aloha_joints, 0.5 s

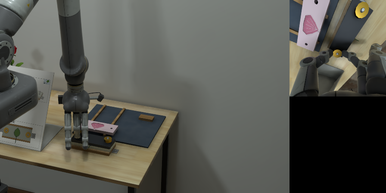R joints 0 52 -3 128 74 3 69, 429 -15 823, 0 0 -100, -83 -56 0, 25, tips 0 -26 176, 30 107 171, 0 22 178, -30 110 169. Torso joints 898. Camera -827 -979 1801, 78 42 -47, 48 -88 2
[-0.008, 0.903, -0.050, 2.232, 1.292, 0.052, 1.203, 0.16, 0.000, -0.026, 0.176, 0.030, 0.107, 0.171, 0.000, 0.022, 0.178, -0.030, 0.110, 0.169, 0.898]

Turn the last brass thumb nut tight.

[-0.146, 0.913, -0.182, 2.235, 1.510, 0.168, 1.834, 0.07, 0.000, -0.025, 0.175, 0.030, 0.104, 0.173, 0.000, 0.021, 0.177, -0.030, 0.105, 0.171, 0.898]
